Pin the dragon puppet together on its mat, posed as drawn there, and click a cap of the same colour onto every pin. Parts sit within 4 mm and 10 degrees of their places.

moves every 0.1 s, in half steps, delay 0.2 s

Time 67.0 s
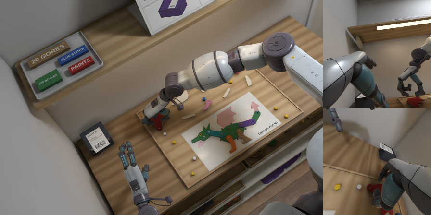C555 R441836454500600500403500478016t524532633i525583635m509554592e572742463 L425804397492540591541585467119t522514652i530370654m506370654e494828243

R503530485e495508499
R501540495e492518495
R500538500e494520494
R501526502t500502500i500498500
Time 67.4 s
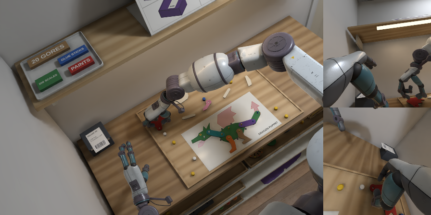C555 R442839451500600500403500478016t524532633i525583635m509554592e572743463 L425804397492540591541585467119t522514652i530370654m506370654e494828243

R502512499t500505500i500495500
R501506497
R499500498i501495500
Rt500502500i501495500
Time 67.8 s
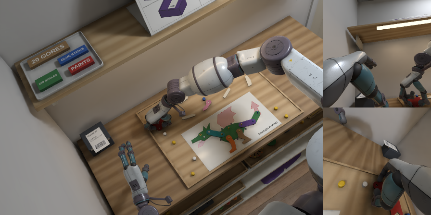C555 R442845451500600500403500478013t524534633i526581635m509554592e571746462 L425804397492540591541585467119t522514652i530370654m506370654e494828243

Rt500497499i500499499
Rt500500499i500498499m500500499
Ri500498498m500499496
Rt501503499i501497499
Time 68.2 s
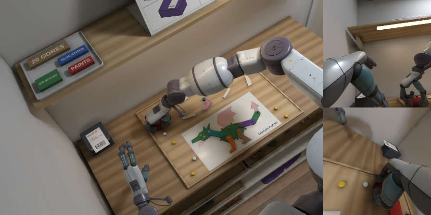C555 R442845451500600500403500478010t524536634i526577636m509554592e571746462 L425804397492540591541585467119t522514652i530370654m506370654e494828243

R500496500t500502499m500500496
R500484500t500502499m500500497
R506468499i500498499m500501497
R527458495
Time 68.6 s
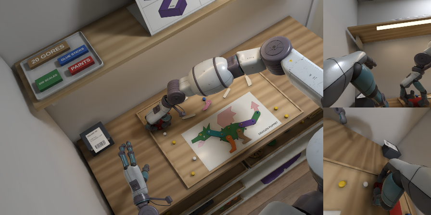C555 R442845451500600500403500478010t524536633i527577635m509554588e571746462 L425804397492540591541585467119t522514652i530370654m506370654e494828243

R554458494500498500500e551456528
R579470493e569458531
R596486490497496499500e583468530
R604498488
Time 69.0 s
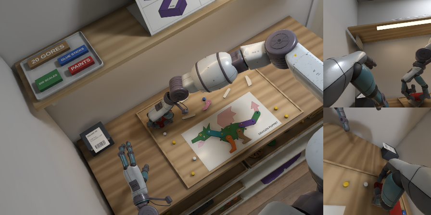C555 R447838450500600501403500477010t524536633i526577635m509555585e577739466 L425805397492540592541585467119t522514652i530370654m506370654e494828243

R604500488499496498500i500497499
R604502488t500502499m500500499
R603500490499498498500m500500498e591484516
R605500489497496499500m500500498e591486513
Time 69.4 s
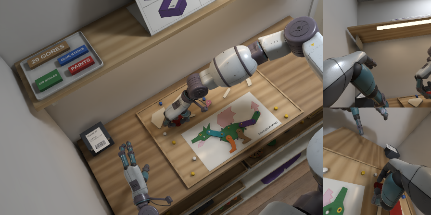C555 R468836448500600501403500475010t524536633i526577635m509555585e595733472 L425804397492540592541585467119t522514652i530370654m506370654e495828243

R602500489m500500498e593488508
R604504488499496498500e593492504
R603500490e595492500
R605502489e596494497
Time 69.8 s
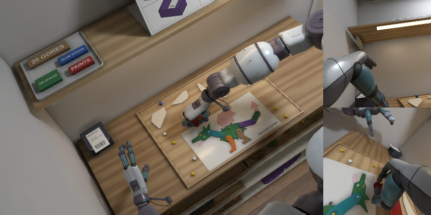C555 R490836446499600500404500473010t524536633i526577635m509555583e615731475 L425805397492540591541585467119t522514652i530370654m506370654e494828243

R602504489499496498500
R593506489
R581514492
R553524495499498498500
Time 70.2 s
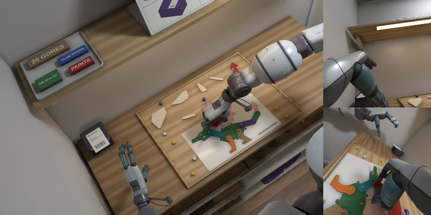C555 R511836444499600501404500471010t524536633i526577635m509555582e635729474 L425804397492540591541585467119t522514652i530370654m506370654e494828243

R524526497
R504518500m500500501
Rm500500502
R500502500499500498500
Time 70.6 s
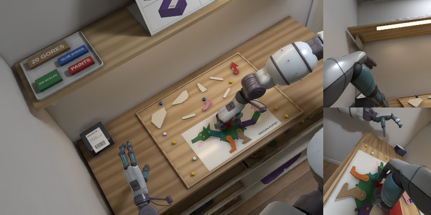C555 R523839443499600500405499470010t524536633i526577635m509555582e646731472 L425804397492540592541585467119t522514652i530370654m506370654e494828243

hold
hold
R500500500500498500500
R500502500500496500500
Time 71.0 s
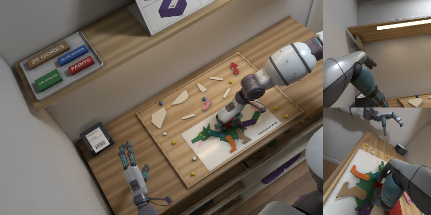C555 R524841443500600500405500470010t524536633i526577635m509555584e646732472 L425804397492540591541585467119t522514652i530370654m506370654e494828243

R500506500
R500510500e494498501
R502512499
R501510502
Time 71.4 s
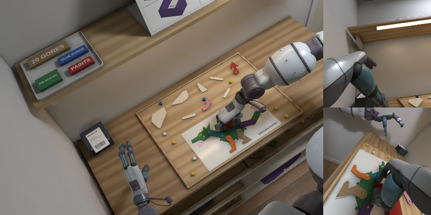C555 R524841443500600500405500468010t524536633i526577635m509555584e645732473 L425804397492540591541585467119t522514652i530370654m506370654e494828243

hold
hold
hold
R500504500
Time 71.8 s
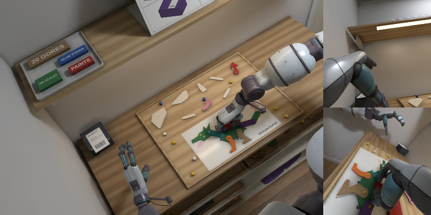C555 R524843443500600500405500468010t524536633i526577635m509555584e644732473 L425804397492540591541585467119t522514652i530370654m506370654e494828243

R500508500t500501499i500498499m500500501
Rt500501500i500499500m500500501
R500500500t500499500i500501500m500500499
Rm500500499
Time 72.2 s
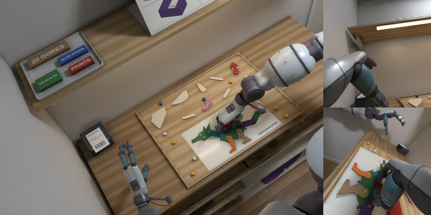C555 R524844443500600500405500468010t524536633i526577635m509555585e644732473 L425804397492540591541585467119t522514652i530370654m506370654e494828243

Rt500498500i500502500
Rt500496500i499506500m500500504
Rt500497500m500500506
Rt500499500m500500506
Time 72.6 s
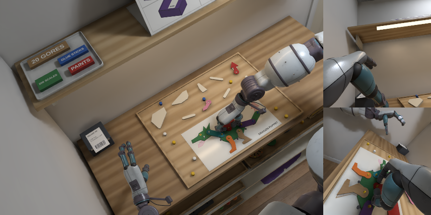C555 R524844443500600500405500468013t524534633i526579635m509555584e644732473 L425804397492540591541585467119t522514652i530370654m506370654e494828243

R500496500t500501500m500500504
R500482500m500500503
R500468504
R508462530500506500500
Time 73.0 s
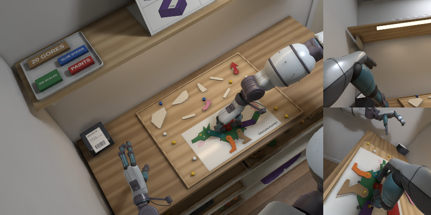C555 R524844443500600500405500468016t524532633i525584635m509554591e644732473 L425804397492540591541585467119t522514652i530370654m506370654e494828243

R516464558500512500500e534478491
R522476585500516500500e539482491
R524492600500520500500e534492491
R526504603499522498500e531502493
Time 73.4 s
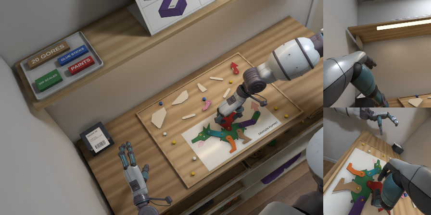C555 R526836451500600500404500473016t524533633i525584635m509554593e649729472 L425804397492539592541585467119t522514652i530370654m506370654e494828243

R525498606500522500500e530500492
R524498604500520500500e524502493
R526498603503520501500e519502493
R526502603502522499500e513502495
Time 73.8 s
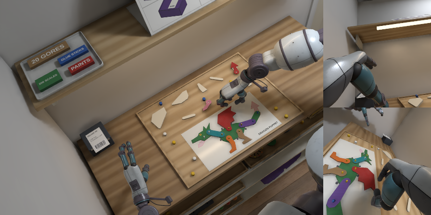C555 R531836473500600499401500489016t524533633i525584635m509554593e656728470 L425804397492540591541585467119t522514652i530370654m506370654e494828242

R525498606502522499500e510502497
R525500606500522500500e503504498
R526504603500522500500e502506499
R524496604503522501500e498504501
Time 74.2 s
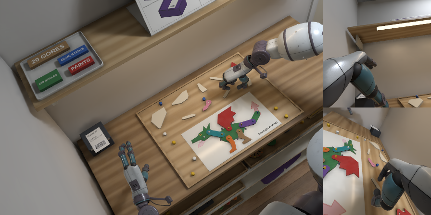C555 R536835495500600499400500504016t524533633i525584635m509554593e659729469 L425804397492540591541585467119t522514652i530370654m506370654e494828243

R527500600502520499500e494504501
R525502597502520499500e490504503
R519496588503520501500e489502504
R517506564502516499500e489504504
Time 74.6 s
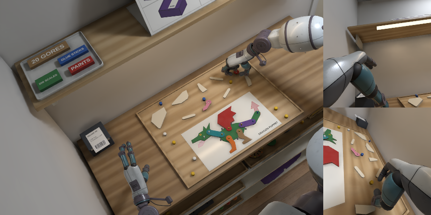C555 R541836516500600499402500519016t524533633i525584635m509554593e658731469 L425804397492540591541585467119t522514652i530370654m506370654e494828243

R511502542502512499500
R506500522
hold
R500502500
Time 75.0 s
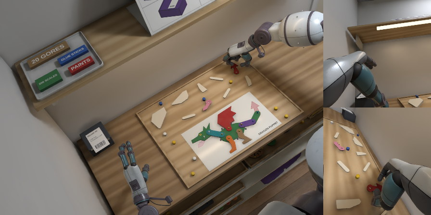C555 R544836529500600500404500529016t524533633i525584635m509554593e656731470 L425804397492540591541585467119t522514652i530370654m506370654e494828243

hold
R499502498
R497506490
R494512482
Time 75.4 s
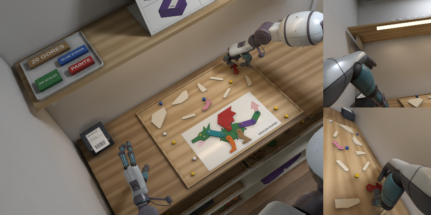C555 R544836529501600500404501529016t524533633i525584635m509554593e656731470 L425804397492540591541585467119t522514652i530370654m506370654e494828243

R495528484
R497542490
R498542497
R498528501t500501500i500498500
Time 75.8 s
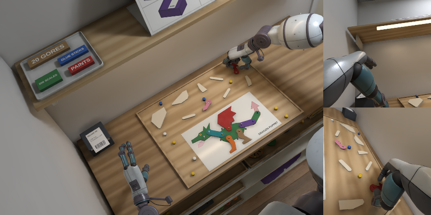C555 R543840526501600500404501529016t524533633i525584635m509554593e656732470 L425804397492540591541585467119t522514652i530370654m506370654e494828243

R500512500t500505500i501495500
R501504497
Ri501495500
Ri500495500
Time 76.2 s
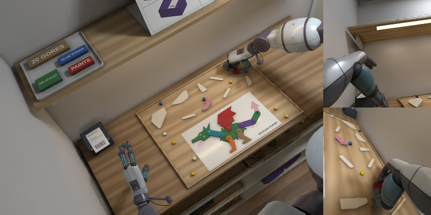C555 R543845526501600500404501530012t524535633i526580635m509554593e654735470 L425804397492540591541585467119t522514652i530370654m506370654e494828243

Rt500497500i500499500
R500502500t500499499i500498499m500500499
Rt500501498i500498498m500499496
Rt500503499i500497499
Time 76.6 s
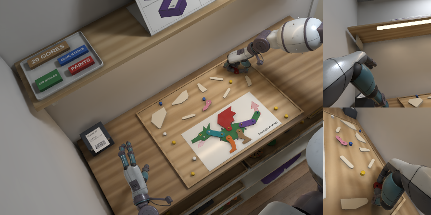C555 R543845526501600500404501529010t524535633i526577636m509554593e654735470 L425804397492540591541585467119t522514652i530370654m506370654e494828243

R500496500m500500496
R499482498m500500496e504486500
R502468492t501503499i501496499m500500496e512476497
R509456467m500500496e530466492
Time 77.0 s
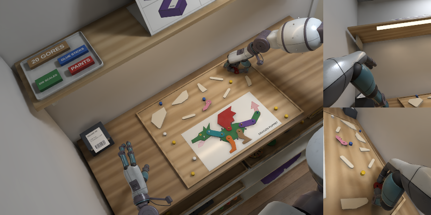C555 R543845526501600500404501529010t524536633i526577635m509554588e654735470 L425804397492540591541585467119t522514652i530370654m506370654e494828243

R516458437e546464484
R522474411t500504499m500501498e556470481
R525490397
R527502391498498501500e565508473
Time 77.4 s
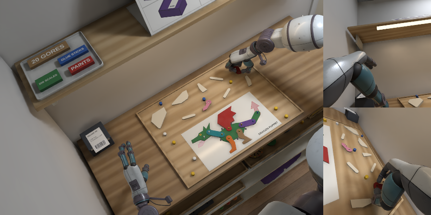C555 R545836517501600501404500530010t524536633i527576636m509554583e660729469 L425804397492539592541585467119t522514652i530370654m506370654e495828243

R525498393
R527502391
R527502391
R527500391
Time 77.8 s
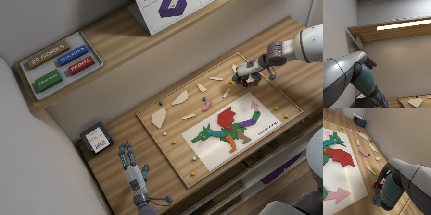C555 R551836494500600501404500529010t524536634i527576636m509555582e673728463 L425804397492540592541585467119t522514652i530370654m506370654e495828243

R526500394
R526506401499498498500
R521512413
R514522441
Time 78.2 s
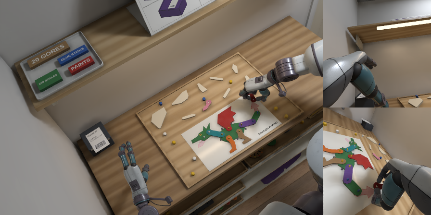C555 R557836472500600501404500529010t524536634i527576636m509555582e684731457 L425804397492540592541585467119t522514652i530370654m506370654e495828243

R507526468
R503518489e495500503
R501508497e495496503
hold
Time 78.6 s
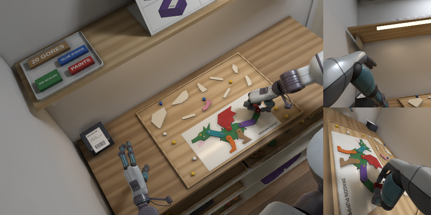C555 R560840461500600501404500528010t524536634i527576636m509555582e688733455 L425804397492540591541585467119t522514652i530370654m506370654e494828243

hold
R501502502
R499502503498502501500
R499506503
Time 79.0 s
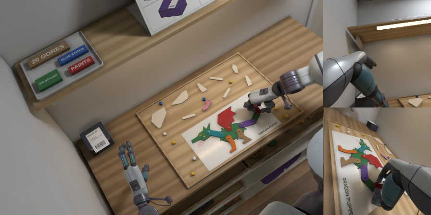C555 R560841461501600500404500528010t524536634i527576636m509555582e687733455 L425804397492540591541585467119t522514652i530370654m506370654e495828243

R501508502
R500510500
R500510500
hold
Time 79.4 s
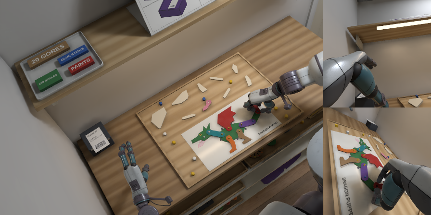C555 R560842461500600500404500529010t524536634i527576636m509555582e687733455 L425804397492540591541585467119t522514652i530370654m506370654e495828243

hold
hold
R500504500
R500506500
R500508500
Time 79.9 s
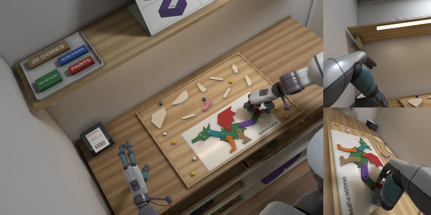C555 R560843461500600500404500529010t524536634i527576636m509555582e686734455 L425804397492540591541585467119t522514652i530370654m506370654e495828243

Rt500503499i500497499
Rt500501500i500499500
Rt500499500i500501500
hold
